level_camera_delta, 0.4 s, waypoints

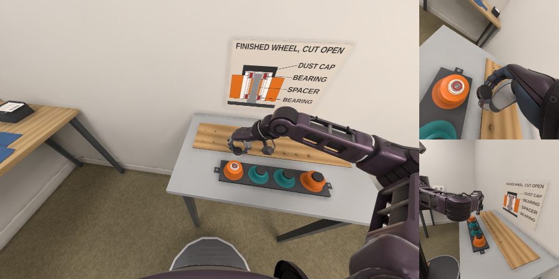R 107 424 321, 0 100 1, -86 0 51, 30, tips 13 18 104, 20 60 105, 5 60 105, -8 34 48, -18 35 44. Base. Camera 1363, 0 75 66, 100 0 0

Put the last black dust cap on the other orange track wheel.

R484507448499490500485t501511498i499494499m500495498r500501499l500500499 B500500500
